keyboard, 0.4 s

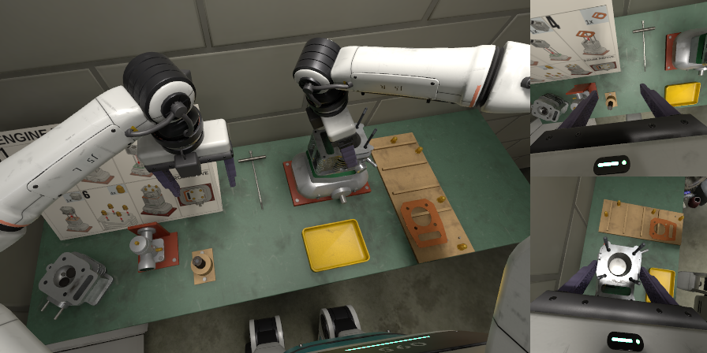R 187 519 344, 41 91 9, 20 0 -98, 98. L -115 489 223, 0 100 0, 98 0 20, 100. Base. Camera 708, 1 90 44, 100 -1 0

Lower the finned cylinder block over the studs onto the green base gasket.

R> a1 f1 w1 x10
